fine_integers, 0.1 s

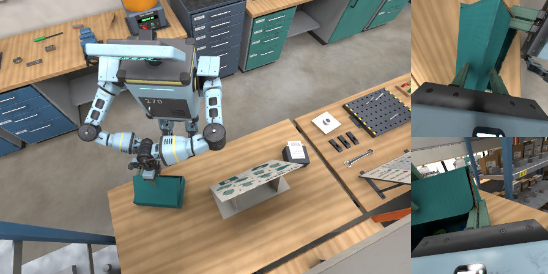R 482 -99 114, 100 1 -3, 1 -100 -2, 2. L 484 10 170, 25 0 -97, -97 -2 -25, 46. Base. Camera 766 335 1151, -49 -8 -87, -10 99 -4
48160,-9937,11411,-22376,77,-21734,204,48405,1003,17030,-21101,20671,-2629,4571,0,0,0

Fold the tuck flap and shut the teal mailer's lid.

48196,-9965,11330,-22513,110,-21491,0,48918,1092,16371,-20674,20229,-3275,4537,5,-5,-1
